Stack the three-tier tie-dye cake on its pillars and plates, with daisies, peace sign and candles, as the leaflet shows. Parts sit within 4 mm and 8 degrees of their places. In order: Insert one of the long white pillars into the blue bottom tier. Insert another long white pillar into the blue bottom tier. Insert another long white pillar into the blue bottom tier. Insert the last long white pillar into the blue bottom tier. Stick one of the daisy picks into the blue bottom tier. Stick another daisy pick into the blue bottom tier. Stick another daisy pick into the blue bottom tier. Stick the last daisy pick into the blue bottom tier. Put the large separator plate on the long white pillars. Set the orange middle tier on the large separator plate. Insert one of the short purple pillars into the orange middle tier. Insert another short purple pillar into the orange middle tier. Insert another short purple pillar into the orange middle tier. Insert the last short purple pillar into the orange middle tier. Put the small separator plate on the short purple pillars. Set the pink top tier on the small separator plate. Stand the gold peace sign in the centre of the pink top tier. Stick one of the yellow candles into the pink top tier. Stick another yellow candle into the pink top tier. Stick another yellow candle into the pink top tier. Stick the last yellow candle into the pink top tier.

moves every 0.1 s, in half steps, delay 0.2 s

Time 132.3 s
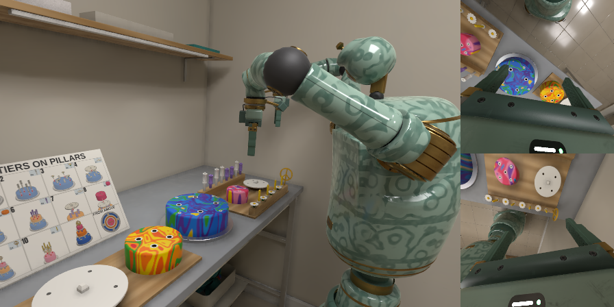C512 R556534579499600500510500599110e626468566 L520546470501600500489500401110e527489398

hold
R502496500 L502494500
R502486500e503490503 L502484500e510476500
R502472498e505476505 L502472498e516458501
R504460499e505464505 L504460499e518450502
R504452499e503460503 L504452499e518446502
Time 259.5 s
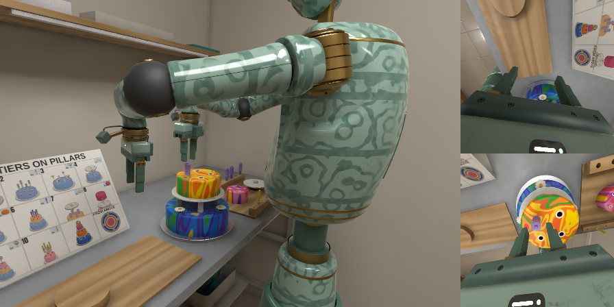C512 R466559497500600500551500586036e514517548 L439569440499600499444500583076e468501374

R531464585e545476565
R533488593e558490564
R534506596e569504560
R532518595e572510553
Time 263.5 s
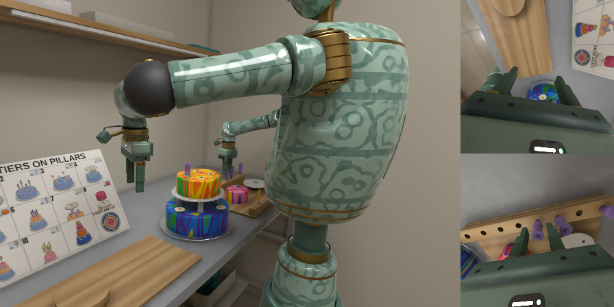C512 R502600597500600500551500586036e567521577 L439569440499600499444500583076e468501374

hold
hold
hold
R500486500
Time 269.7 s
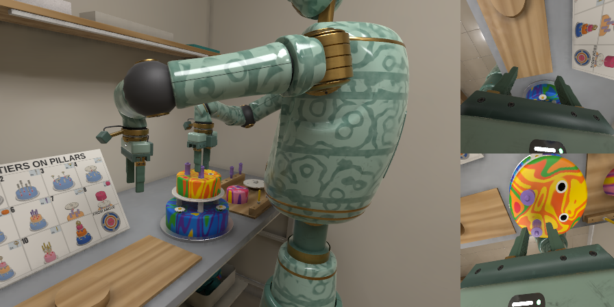C512 R479566488500600500551500586036e518523547 L439569440499600499444500583076e468501374

R511434543
R518444569
R521462589
R523484599e563488567
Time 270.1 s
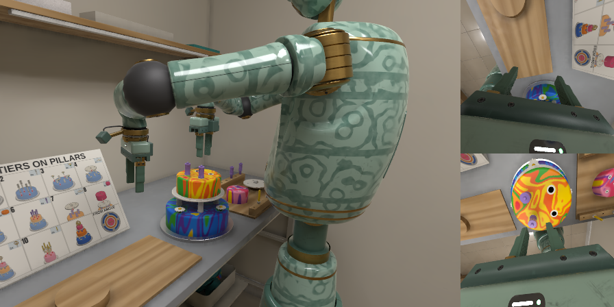C512 R480553493500600500551500586036e516514553 L439569440499600499444500583076e468501374

R523502601e575506559
R525516602e582512555
R525524600e582512547
R524530597e582512538
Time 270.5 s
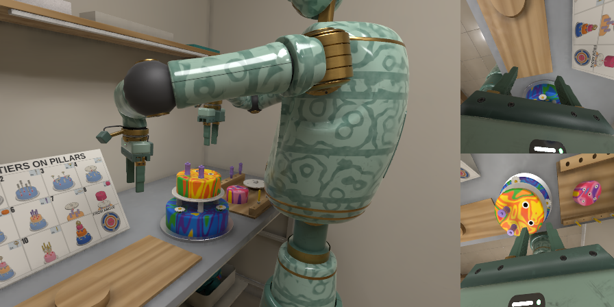C512 R485548513500600500551501586036e529510568 L439569440499600499444500583076e468500374

R524532597e581508532
R524534595
R522536595
R522538595
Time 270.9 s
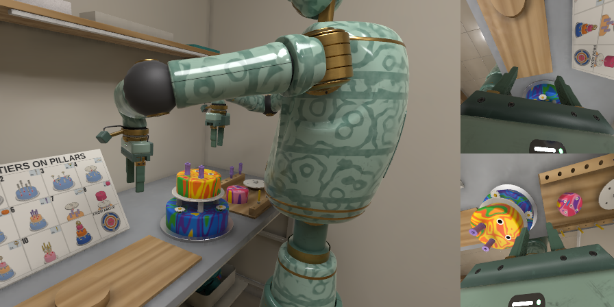C512 R490555535500600499551501586036e548513577 L439569440499600499444500583076e468500374

R523538593
R524540595
R524540595
R523540593e542494505
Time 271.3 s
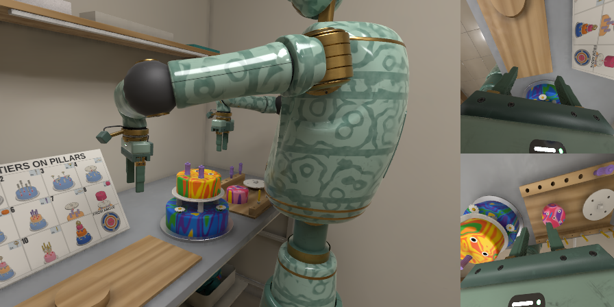C512 R495563555500600499551501586036e562512581 L439569440499600499444500583076e468501374

R523540593e534496503
R523542591e526496502
R523544591e518500500
R525544593
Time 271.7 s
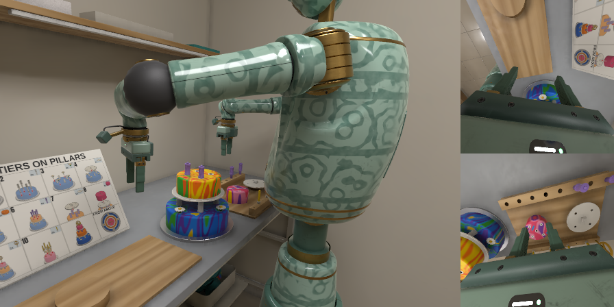C512 R500572576500600499551501586036e572510583 L439569440499600499444500583076e468501374

R521544589502502500500
R521542582
R516536565
R512528546
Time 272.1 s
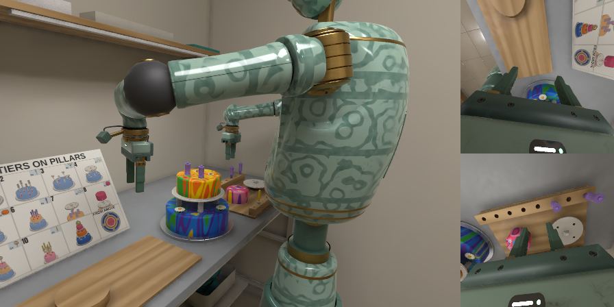C512 R505581596500600499551501586036e574511582 L439569440499600499444500583076e468501374

R505518526
R502508509
hold
hold
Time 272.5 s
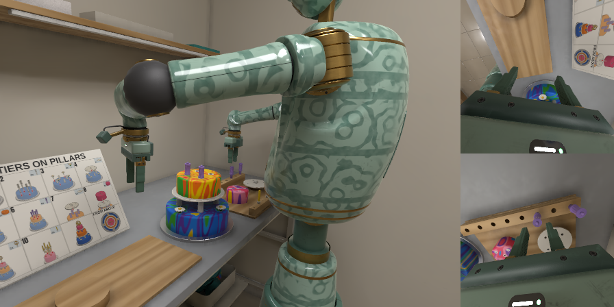C512 R508588608500600499551501586036e573514581 L439569440499600499444500583076e468501374

hold
R498512498
R498526498
R500540498
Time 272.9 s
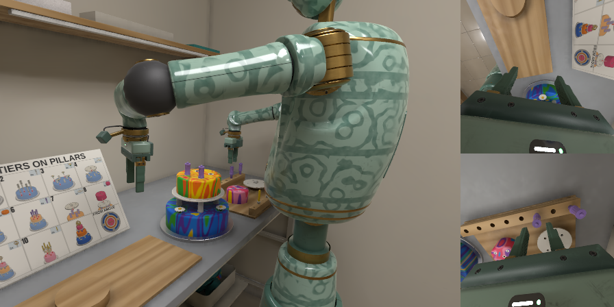C512 R508588608500600500552500586036e573514581 L439569440499600499444500583076e468501374

R500546500
R500540498
R500528498
R500514498
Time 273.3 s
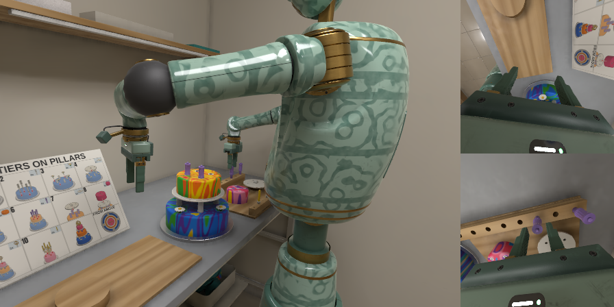C512 R508596608500600499552501586036e570518579 L439569440499600499444500583076e468501374

R500504500
hold
hold
R500498500500498500464
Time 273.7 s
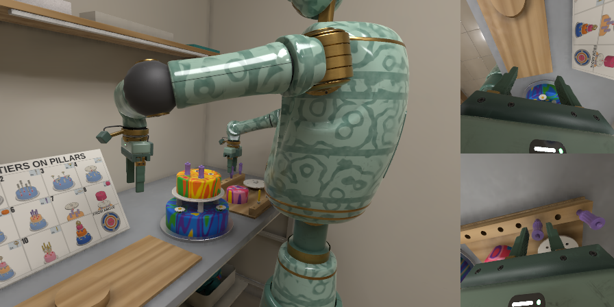C512 R508600607500600500552500586036e569521578 L439569440499600499444500583076e468501374

hold
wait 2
R500496500
R500474500
R500450500
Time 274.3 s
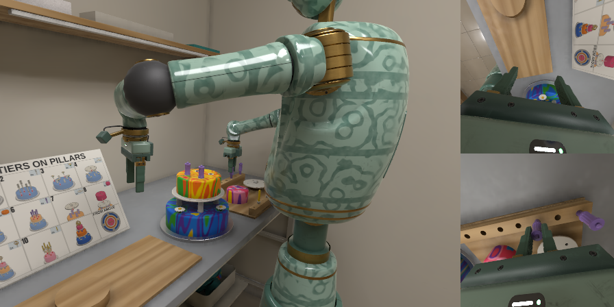C512 R508600607500600500551500586019e569521578 L439569440499600499444500583076e468501374

R502430500
R500416498
R495408487
R490408471
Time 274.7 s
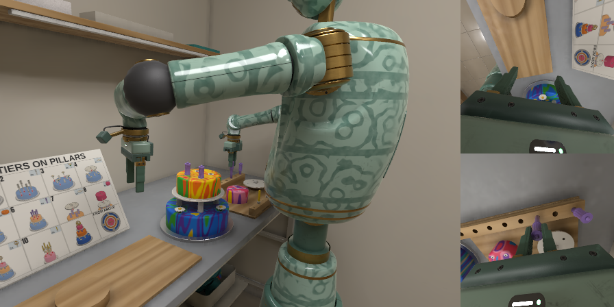C512 R508591608500600500551500586019e572515580 L439569440499600499444500583076e468501374

R484414451
R480422434
R476430425
R472434420
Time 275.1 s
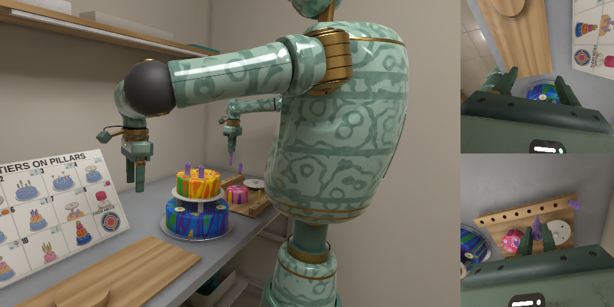C512 R505571601499600500551500586019e575506584 L439569440499600499444500583076e468501374

R471440416
R472442414
R470444412
R470448412
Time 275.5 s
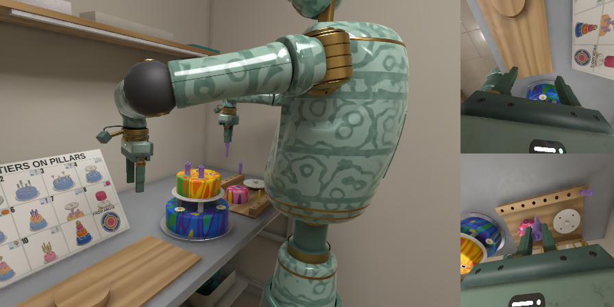C512 R500557585500600500551500586019e572503585 L439569440499600499444500583076e468501374

R468450411
R469454409
R469460407
R468464403e426498482
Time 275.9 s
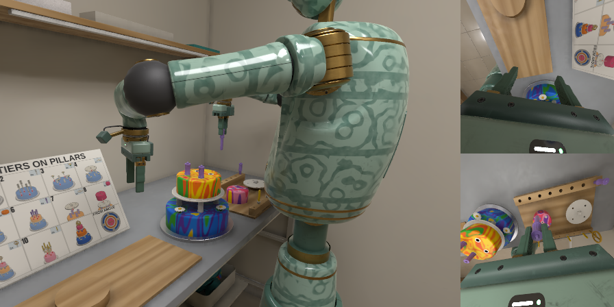C512 R493545566500600500551500586019e562503584 L439569440499600499444500583076e468501374

R468472403e424500475
R468480403e424498471
R468492403e424500465
R469504401e427506459
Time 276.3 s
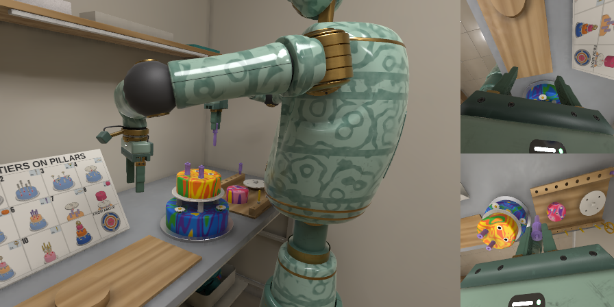C512 R486538545500600500551500586019e546503580 L439569440499600499444500583076e468501374

R468520403e431516452
R469532407e440528448
R473546418e452540447
R478554432e468546450
